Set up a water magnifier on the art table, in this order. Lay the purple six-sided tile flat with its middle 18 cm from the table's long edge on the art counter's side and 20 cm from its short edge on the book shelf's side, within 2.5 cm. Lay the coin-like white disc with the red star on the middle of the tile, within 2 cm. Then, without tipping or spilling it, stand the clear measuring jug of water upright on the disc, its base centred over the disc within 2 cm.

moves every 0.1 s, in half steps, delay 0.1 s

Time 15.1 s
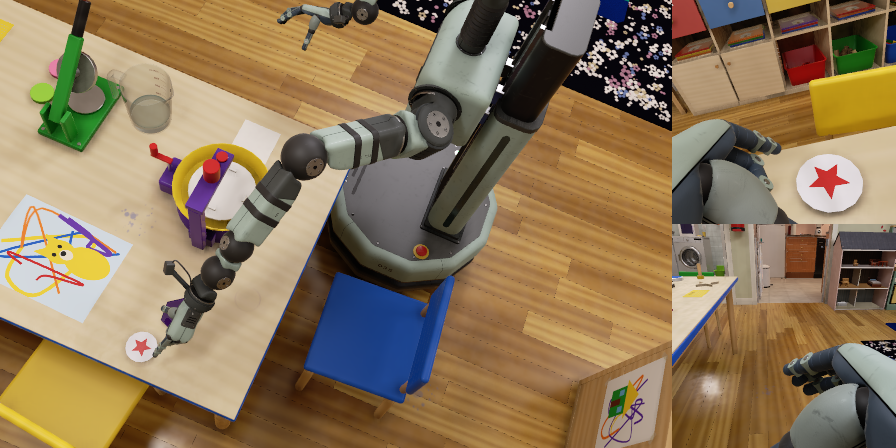C564 R521857555439565455434490575081t513490603i518589604m503590605r489590602e576765583 L456865351444583504506500600061t513511603i513410604m505464562r491466556e524787420

hold
hold
L503496501
L503494501
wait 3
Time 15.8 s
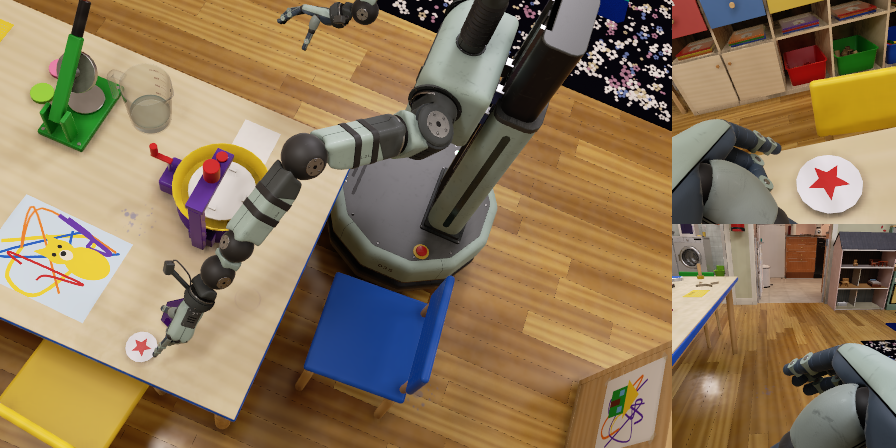C564 R521857555439565455434490575081t513490603i518589604m503590605r489590602e576765583 L456865351444583504506500600061t513511603i513410604m505464562r491466556e524787420

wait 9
L502508486496500500500
L499520471493500499500
L497534461491500500500
L497538461490500503500
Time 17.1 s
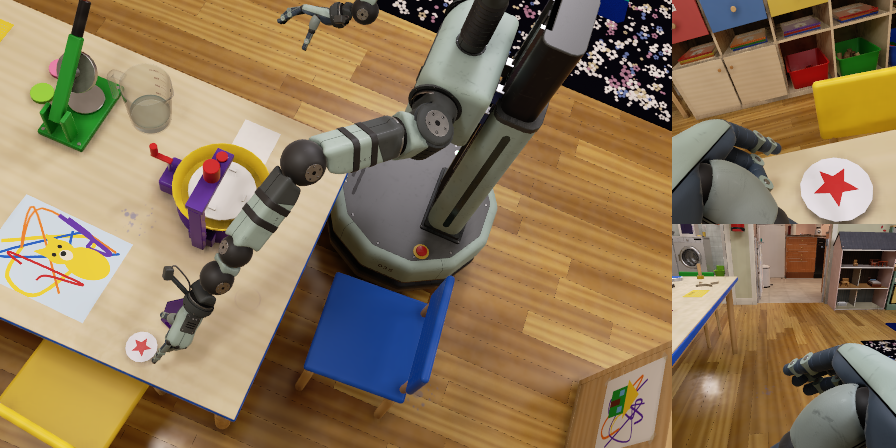C564 R521857555439565455434490575081t513490603i518589604m503590605r489590602e576765583 L456868347444583501506503600061t513511603i513410604m505464562r491466556e524791419

L499540473
L502534490
L507522505
L513508511
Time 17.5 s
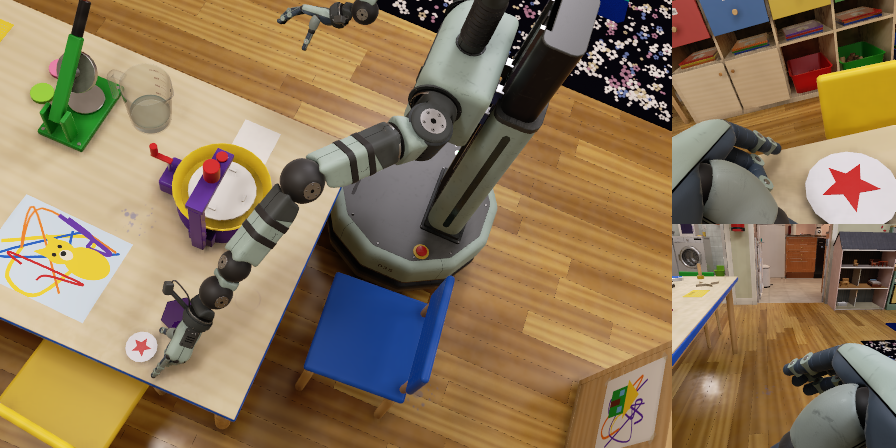C564 R521857555439565455434490575081t513490603i518589604m503590605r489590602e576765583 L456876343444583498506507600061t513511603i513410604m505464562r491466556e525802415

L516500514
L519500515499500498500
L517500516t498500500
L518498513
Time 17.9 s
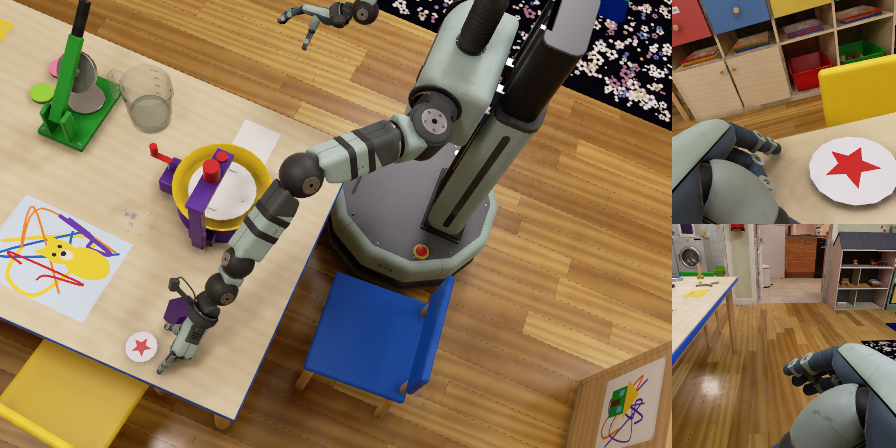C564 R521857555439565455434490575081t513490603i518589604m503590605r489590602e576765583 L459877345444583498506507600061t515510603i513410604m505464562r491466556e524799417

L515498512t497500500
L514498509t497500500
Lt496500500
L500494500
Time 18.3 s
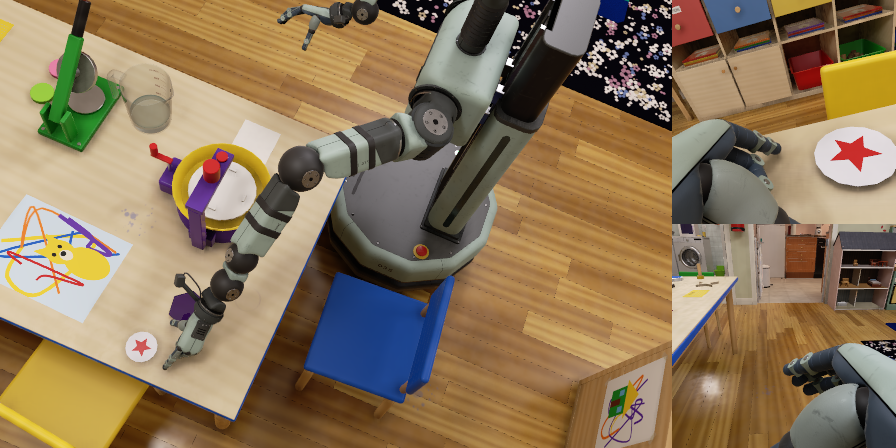C564 R521857555439565455434490575081t513490603i518589604m503590605r489590602e576765583 L461876347444583498506507600060t514510603i513410604m505464562r491466556e523796418

L495486496
L492476493
L483466493501500502500t501500500
L472464499503500501500
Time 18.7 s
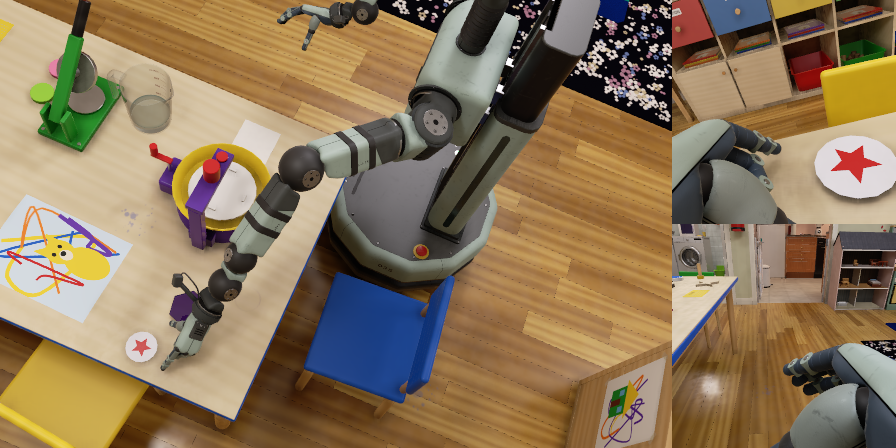C564 R521857555439565455434490575081t513490603i518589604m503590605r489590602e576765583 L460874346444583498506507600061t511510603i513410604m505464562r491466556e524795418

L461474503507500501500t502500500
L454484506509500500500
L463492506507500501500
L474494507504500500500
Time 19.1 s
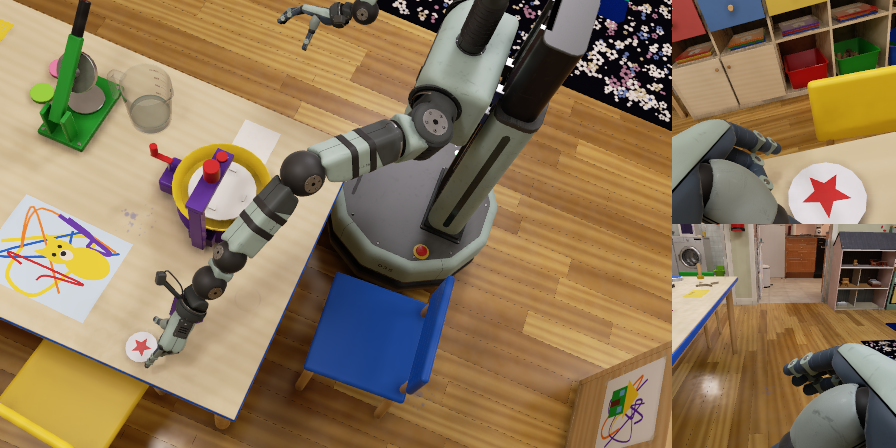C564 R521857555439565455434490575081t513490603i518589604m503590605r489590602e576765583 L450869347444583502506501600061t513511603i513410604m505464562r491466556e525798416

L488494504
L496496502
hold
hold
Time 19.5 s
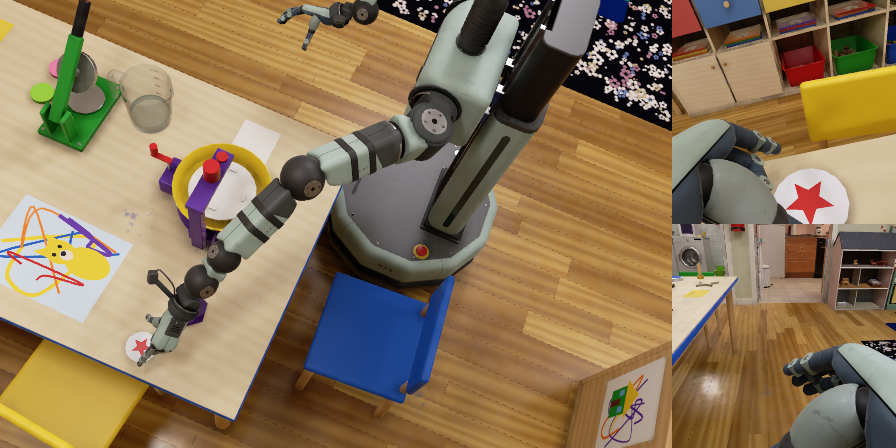C564 R521857555439565455434490575081t513490603i518589604m503590605r489590602e576765583 L448869347444583503506500600061t513510603i513410604m505464562r491466556e525799415

L495508496t500497501i500502501
L491520491t500494501i500505501
L493530490
L495532496i500504501
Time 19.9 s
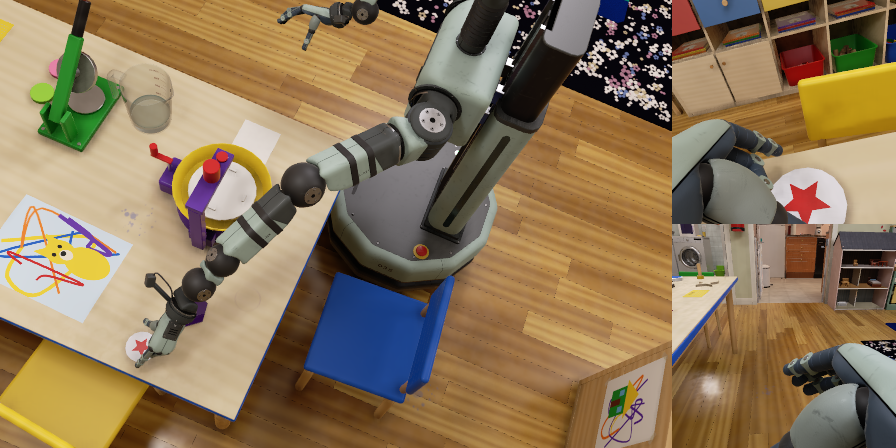C564 R521857555439565455434490575081t513490603i518589604m503590605r489590602e576765583 L447873346444583503506500600054t513506604i513415605m505464562r491466556e526807413

L498526501i500503501
L501516502
L503506501t500503500
Lt500493502i500511501m500500499r500500499
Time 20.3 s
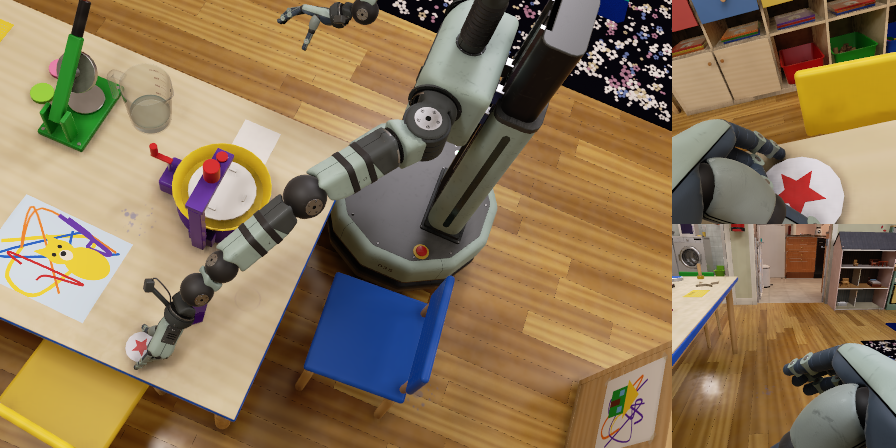C564 R521857555439565455434490575081t513490603i518589604m503590605r489590602e576765583 L446877345444583503506501600052t513505604i514417606m505464562r491466556e527813412

L504502503502500499500t500480503i500524501m500500497r500500497
Lt500465501i501536497
Lt500471500i501529497m500500497
Lt498483500i500516497m500500497r500500498
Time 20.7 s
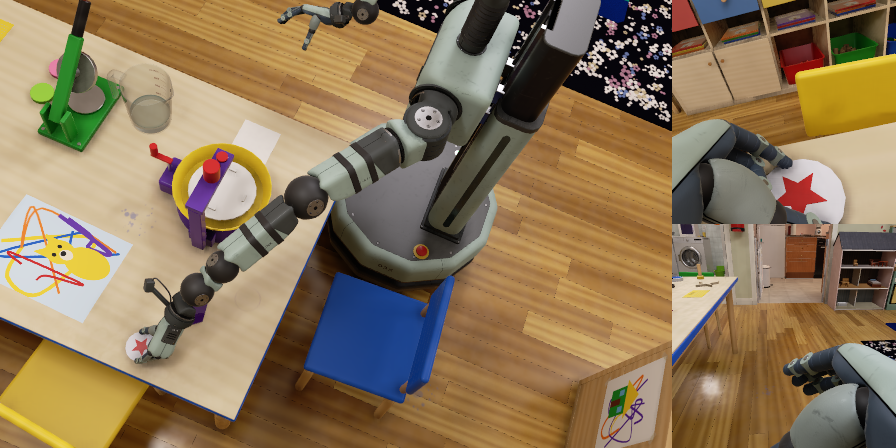C564 R521857555439565455434490575081t513490603i518589604m503590605r489590602e576765583 L446876345444583503506500600034t515494607i514431607m505463559r491466553e528814411

Lt498494500i499506498r500500498
L504506503t498499500i499501499m500500497r500500498
L504508503t497501500i499500500r500500498
Li499499499m500500498r500500498
L504510503m500500498r500499498
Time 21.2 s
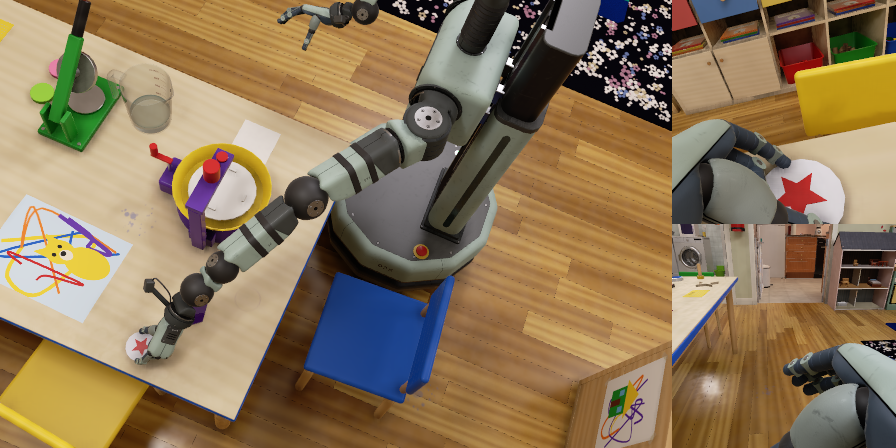C564 R521857555439565455434490575081t513490603i518589604m503590605r489590602e576765583 L446877345444583503506500600036t515496607i514431606m505463556r491466551e528814411

Lt498499500i500498499r500499498
Lt498500500i500498500m500499498
Lt497501499m500499499r500499499
Li499498500
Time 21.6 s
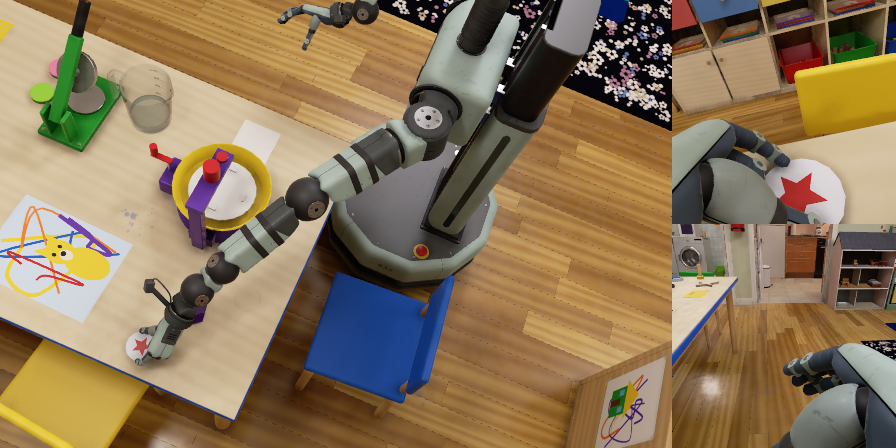C564 R521857555439565455434490575081t513490603i518589604m503590605r489590602e576765583 L446877345444583504506500600038t515497607i514430605m505463553r491465548e528815411

hold
Lt498500500i499498499m500500501
Lt498499500
Lt497497500i499501498
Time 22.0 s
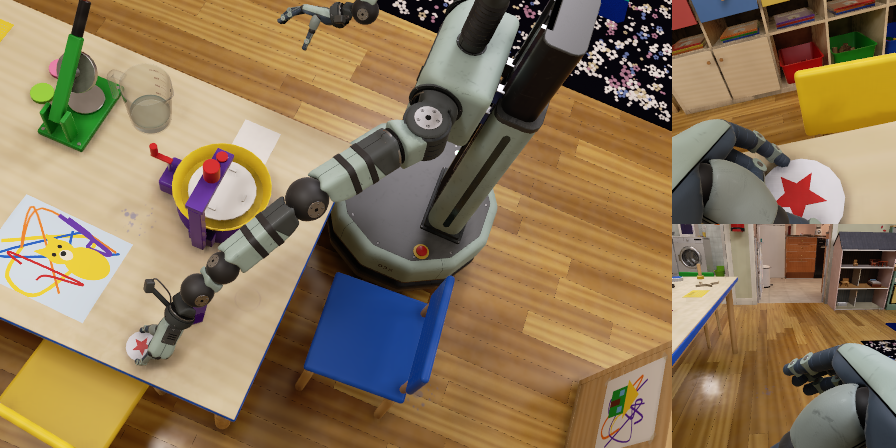C564 R521857555439565455434490575081t513490603i518589604m503590605r489590602e576765583 L446877345444583504506500600039t515498606i514430605m505462553r491464548e528815411

L504506503t497494500i499503499
L504504503m500500499
L504504503i500503499r500499499
Lt497494500
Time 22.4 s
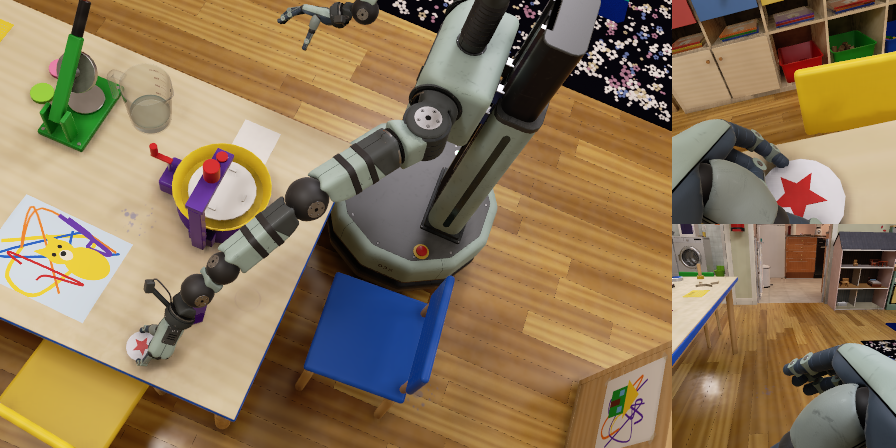C564 R521857555439565455434490575081t513490603i518589604m503590605r489590602e576765583 L446877345444583504507499600038t516498606i513430603m505462554r491464548e528814411

hold
Lt497494500i500502499
hold
Li500502498
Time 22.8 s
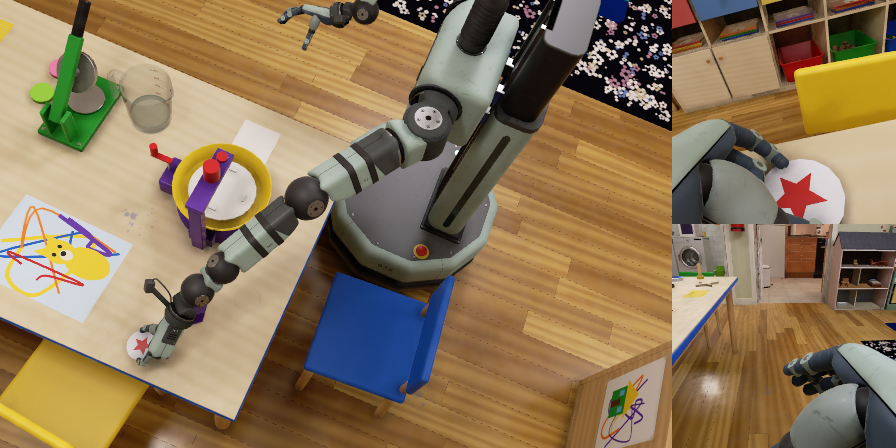C564 R521857555439565455434490575081t513490603i518589604m503590605r489590602e576765583 L446877346444583504506499600037t516497606i513431602m505462553r491463547e528814411

L504502503
L504490503
L507476505t496493500
L517464516498508501500t498494500
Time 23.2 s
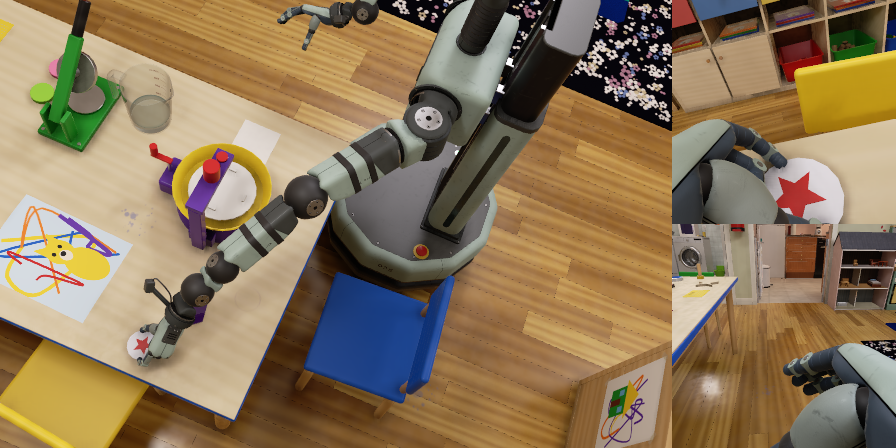C564 R521857555439565455434490575081t513490603i518589604m503590605r489590602e576765583 L446877346444583504506499600036t515496606i513431601m505462553r491463547e527812412

L533460532498516501500e479410533
L549470546498522501500t502496500i501504499e486408534
L561482556500526500500i500504499e494418532
L568492561500528500500
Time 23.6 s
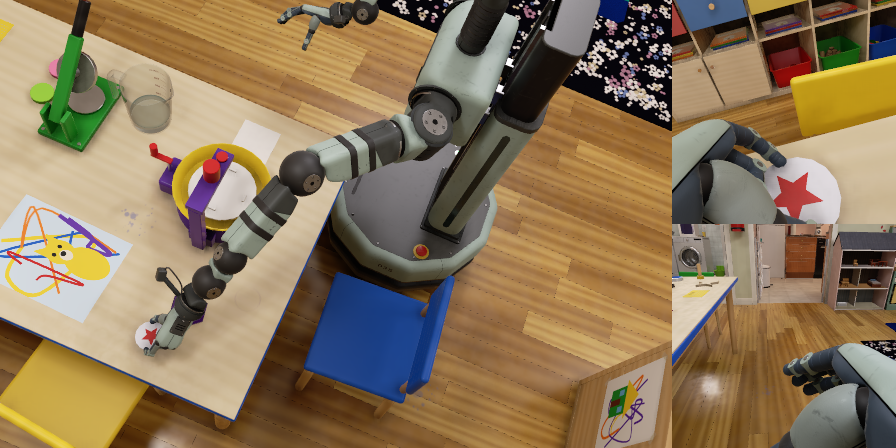C564 R521857555439565455434490575081t513490603i518589604m503590605r489590602e576765583 L452870351445583509516500599036t513495606i513430600m505462553r491463547e524795418

L570498560500528500500t499497500
L561506556500526500500t498510498i499491498m500501507r500502506
L551516546500522500500t498508494i499495494m500501510r500503509
L533524528502514499500t499502489i500500492
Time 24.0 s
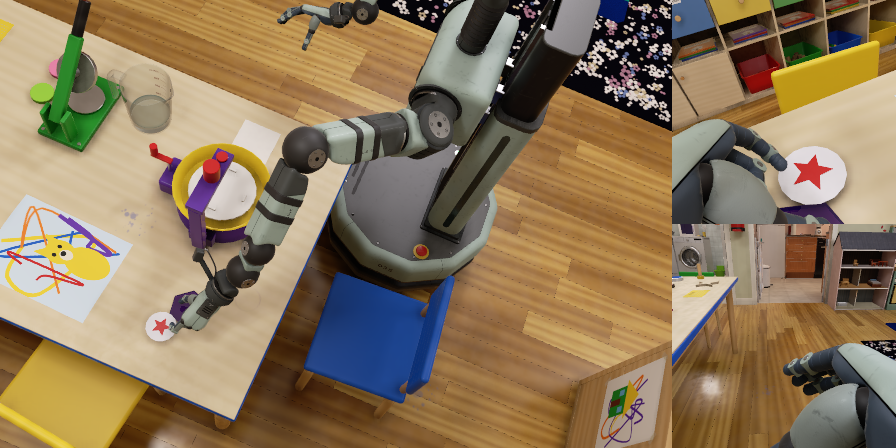C564 R521857555439565455434490575081t513490603i518589604m503590605r489590602e576765583 L465870364447583519535501594032t514492605i513432599m505463554r491464548e524783422

L516528514502508499500t500495488i501502494
L505520504t500491490i500503497
Lt500496495i500503500
L503498501t500497498i500503500
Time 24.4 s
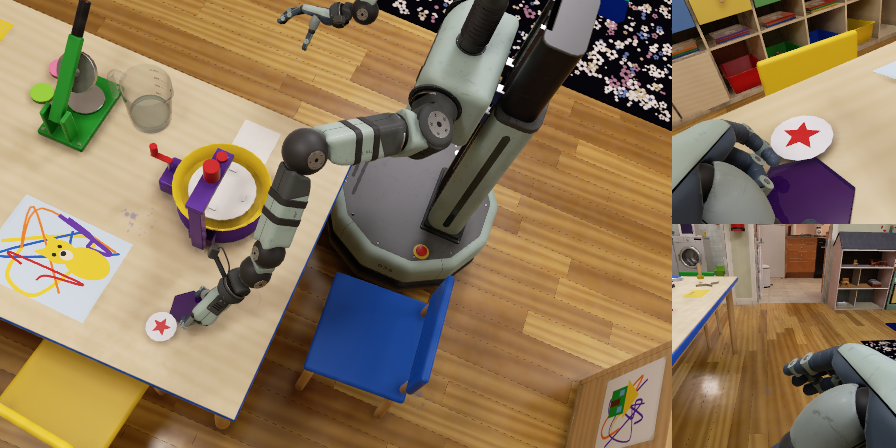C564 R521857555439565455434490575081t513490603i518589604m503590605r489590602e576765583 L469875368449583523541500591031t513492593i513432591m505464563r491466556e524784422

L503496501
Li500498500
L499482498500498500500t500503501i500495502
L496468497499496498500t500507506i500492506
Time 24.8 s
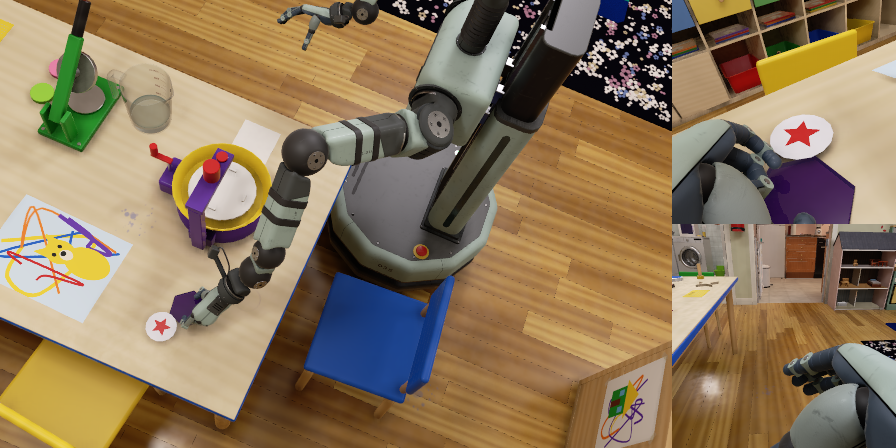C564 R521857555439565455434490575081t513490603i518589604m503590605r489590602e576765583 L469875368449583523541500591027t513489591i513434592m505464563r491466556e524784422

L485470490498488492500t500511509i500490509
L474482480498478488500t500511511i500492511
L465494476496470484500i500496508
L461500473495468482500t501503504i500499504
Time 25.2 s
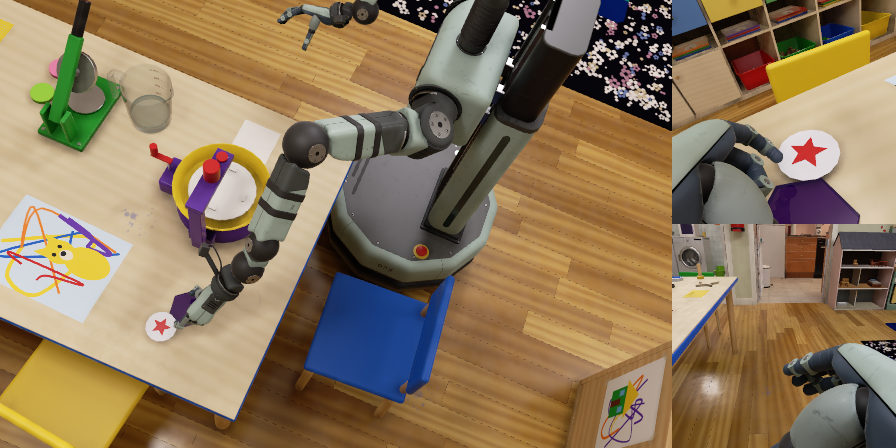C564 R521857555439565455434490575081t513490603i518589604m503590605r489590602e576765583 L465870365452586517531498595046t513501602i513420603m505464563r491466556e523782425

L461502473494468485500t500500501i500498501
L464504474494468485500t500500501
L471514479496474488500t499501500
L479526486498484492500
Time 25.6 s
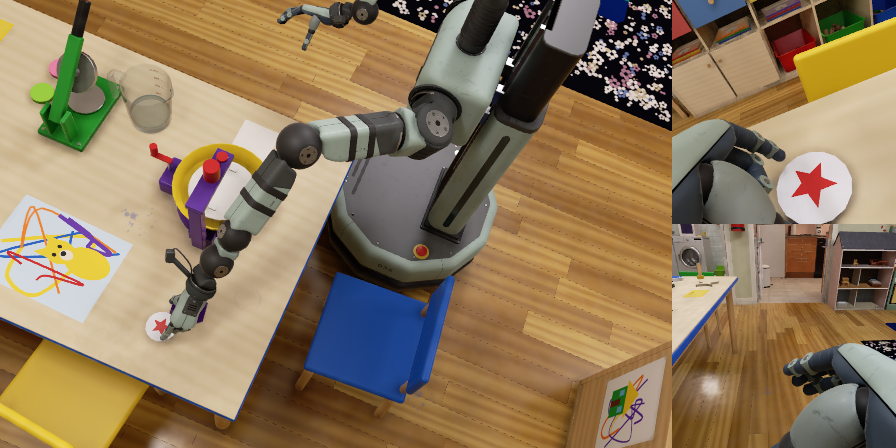C564 R521857555439565455434490575081t513490603i518589604m503590605r489590602e576765583 L458871359459591505511499599048t513502604i513418605m505464563r491466556e521789426

L492530493500492496500
L497524499
L501510502
L503506501
